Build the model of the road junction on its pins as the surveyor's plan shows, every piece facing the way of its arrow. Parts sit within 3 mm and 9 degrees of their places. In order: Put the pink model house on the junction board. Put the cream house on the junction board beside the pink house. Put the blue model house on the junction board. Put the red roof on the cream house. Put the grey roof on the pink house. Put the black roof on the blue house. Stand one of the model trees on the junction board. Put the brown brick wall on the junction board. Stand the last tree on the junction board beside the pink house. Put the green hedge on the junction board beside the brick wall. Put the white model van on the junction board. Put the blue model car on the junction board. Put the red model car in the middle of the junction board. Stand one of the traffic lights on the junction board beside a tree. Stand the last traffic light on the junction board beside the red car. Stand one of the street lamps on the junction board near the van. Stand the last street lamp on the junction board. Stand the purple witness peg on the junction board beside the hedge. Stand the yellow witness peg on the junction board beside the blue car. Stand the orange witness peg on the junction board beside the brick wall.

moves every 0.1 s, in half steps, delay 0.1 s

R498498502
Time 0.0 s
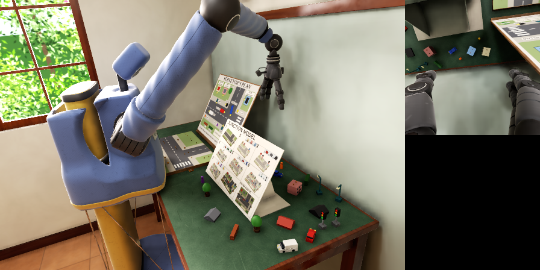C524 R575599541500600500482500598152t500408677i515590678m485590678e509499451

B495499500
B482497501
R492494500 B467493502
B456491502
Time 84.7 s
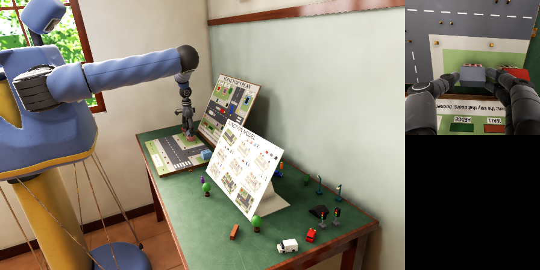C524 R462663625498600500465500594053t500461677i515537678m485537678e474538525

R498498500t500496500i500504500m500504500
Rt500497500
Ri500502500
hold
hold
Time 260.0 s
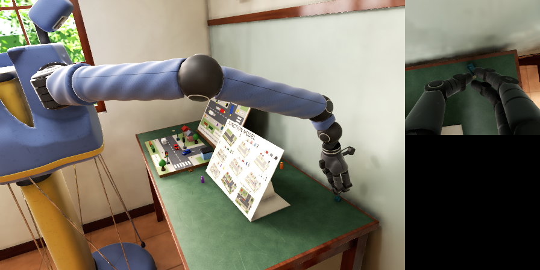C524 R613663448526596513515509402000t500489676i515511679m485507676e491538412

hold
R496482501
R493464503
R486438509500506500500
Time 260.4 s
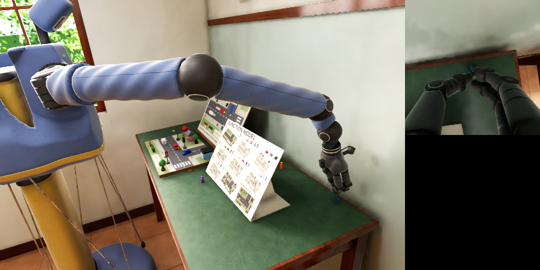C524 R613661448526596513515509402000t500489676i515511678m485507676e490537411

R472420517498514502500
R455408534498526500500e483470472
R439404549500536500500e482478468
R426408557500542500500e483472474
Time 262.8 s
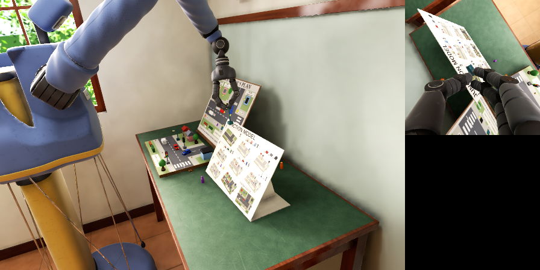C524 R515594520500595469404509527000t500489676i515511678m485507676e475463455

R402556564502554502500e537554528
R402558564502554502500e540560524
R399560566502556502500e541566520
R400560564502556502500e539568518
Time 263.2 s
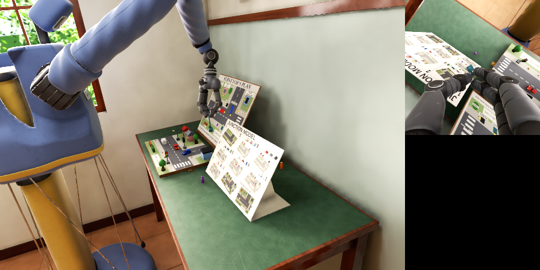C524 R495606533488595472422509562000t500489676i515511678m485507676e482472462

R402560564502554502500e538574514
R404562562502554502500e538576512
R404562562502554502500e537578509
R402562562504554503500e535582509
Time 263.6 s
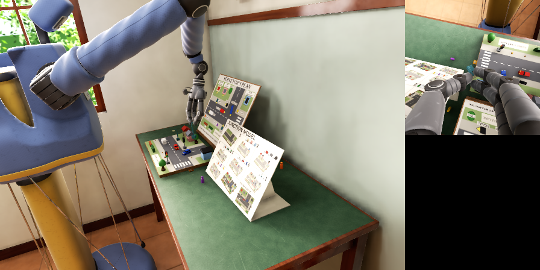C524 R475619546479595478451509587000t500489676i515511678m485507676e489485467

R402564562504554503500t500504499i500492497e533586509
R402564560502554500500
R403566558502552500500
R404568554504550501500
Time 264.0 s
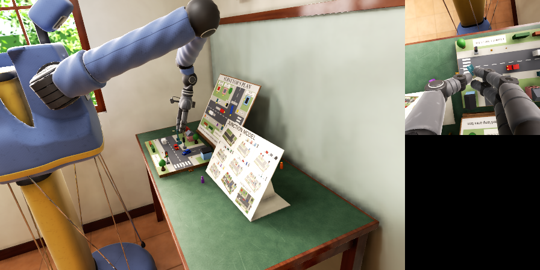C524 R455632559473595488487509599000t500488676i515511678m485507676e496501471

R409570549504548503500e521588518
R421568539504542503500e517594516
R435562530502532500500e516592513
R453552521502522500500
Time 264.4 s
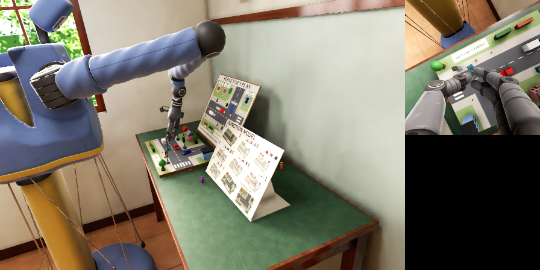C524 R439646568470595498518508598000t500488676i515511678m485507676e500518477

R469538514502514500500
R482520509502508500500
R489508502502504500500
R496500501
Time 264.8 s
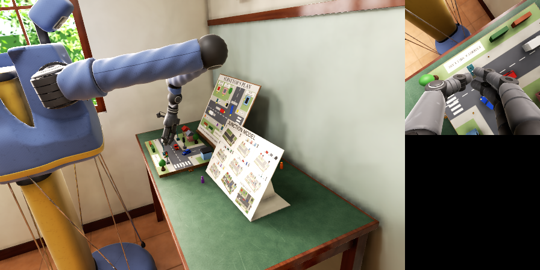C524 R433654571470595501527507596000t500488676i515511678m485507676e501529480

hold
hold
R498500502500500502500
R499506504499500504500
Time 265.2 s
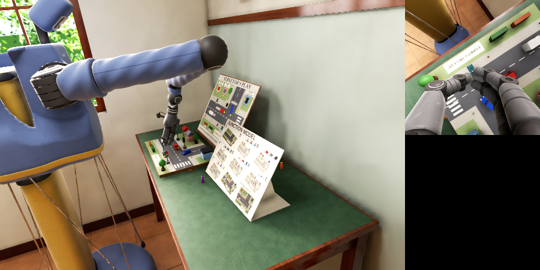C524 R433654570469595502527507596000t500488676i515511678m485507676e501530479

R499510504499502506500
R500510502
R500506502500500502500
R498504502
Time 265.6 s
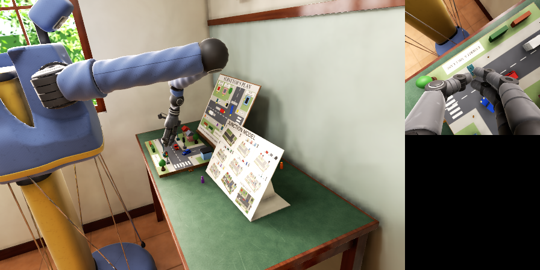C524 R434656571466594502528508596000t500488676i515511678m485507676e502532478

R498504502
hold
R498502502
R496502501
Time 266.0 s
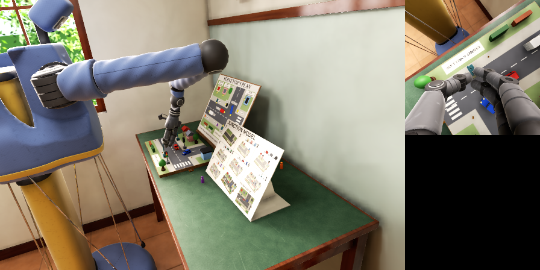C524 R434657571466594501527508596000t500488676i515511678m485507676e502533479

R496502501
R498502502
hold
R498502500
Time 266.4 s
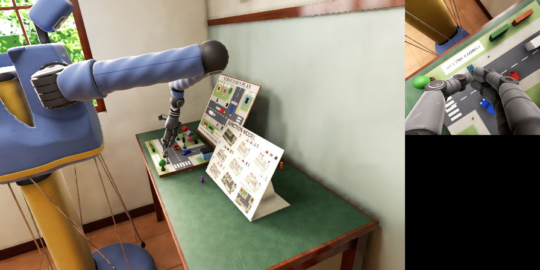C524 R434658571466594501527508596000t500488676i515511678m485507676e502534479

R498504500
R498506502
R498504502
R498504502
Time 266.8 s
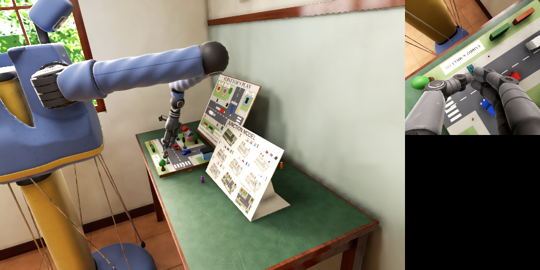C524 R434659571466594501527508596000t500488676i515511678m485507676e502535479

R498498500
hold
R496498501
R496498501
hold
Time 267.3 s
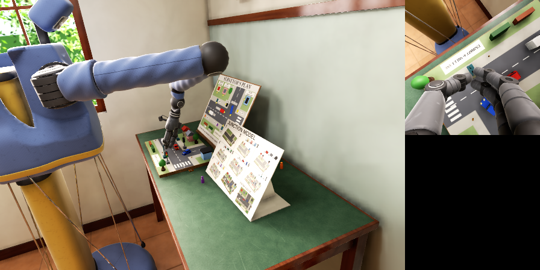C524 R434659571466594501527508596000t500488676i515511678m485507676e502535479

hold
Rt500503499i500496499
Rt500501500i500499500
Rt500499500i500501500m500502500
Rt500497500i500502500m500503500
Rt500496499i500504499m500505500
Rt500493500i500507500m500508501
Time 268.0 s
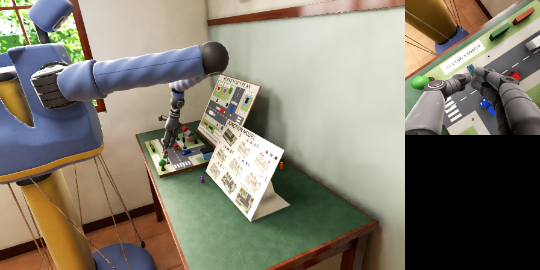C524 R434659571466594501527508596001t500487677i515513679m485508676e502535479

Ri500506500m500508501
Ri500503500m500506501
Rt500499500
Rm500502501
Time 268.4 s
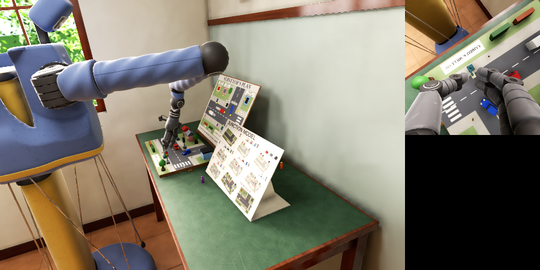C524 R434659571466594501527508596015t500480677i515519678m485516677e502535479

R498490502
R498476502
R498458498
R504440493498496500500
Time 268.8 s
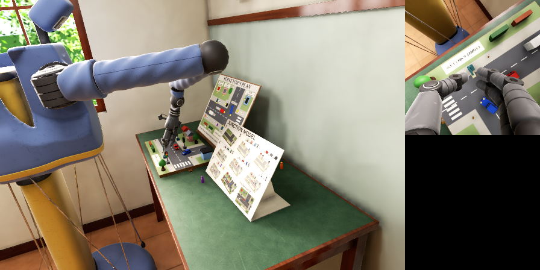C524 R434656571466594502528508596016t500480677i515518678m485518678e502534478

R512436482498490498500t500497500i500503500m500503500e496446479
R523448468499482496500e492444478
R534466450500470492500i500503500m500503500e494450468
R549484430500460490500e494458460
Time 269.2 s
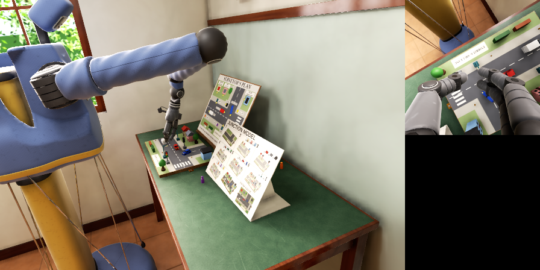C524 R438645566469595498518508598021t500478677i515521678m485521678e501524474

R560500412502452488500e491460451
R567514401503446486500
R569520398505444485500
R572526396507442485500e492490419
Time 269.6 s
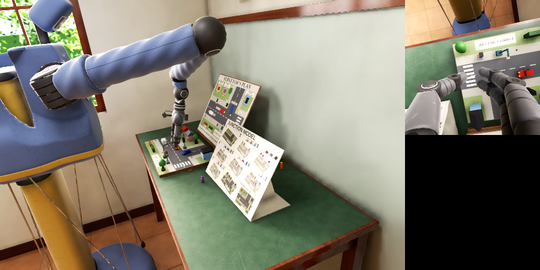C524 R451646547479597492484505599022t500477677i515522678m485522678e499515464

R572530394507442485500e490494408
R572532396509442485500e484504395
R569536400511444486500e479516380
R566540403511448488500e476524377
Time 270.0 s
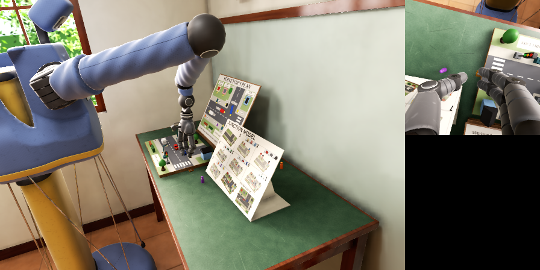C524 R467653525492599493445501584022t500477677i515522678m485522678e497514443

R560542414510454490500e473544378
R549544430507462493500e474572383
R535540448505470495500e476588397
R521530467505480495500e479572431
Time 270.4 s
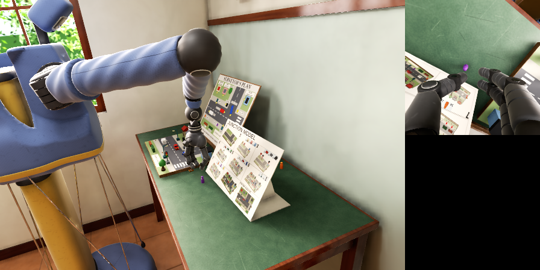C524 R479662508498600498422500562022t500477677i515522678m485522678e492523418

R512520482503490496500
hold
hold
hold
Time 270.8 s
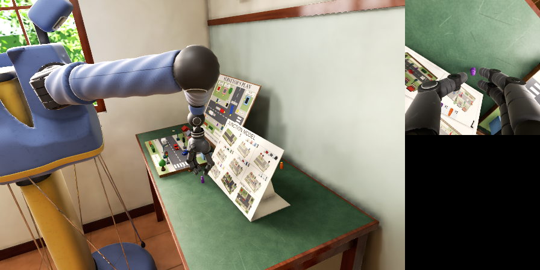C524 R481666504500600500418500557022t500477677i515522678m485522678e489532409

hold
hold
R500508500500500498500
R500522500
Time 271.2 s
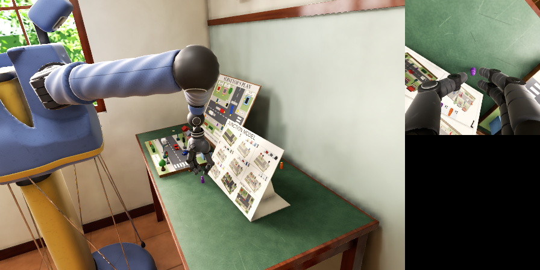C524 R482666504500600500418500557022t500477677i515522678m485522678e489532409

R500538500
R498546500
R498540502
R498528502502500498500
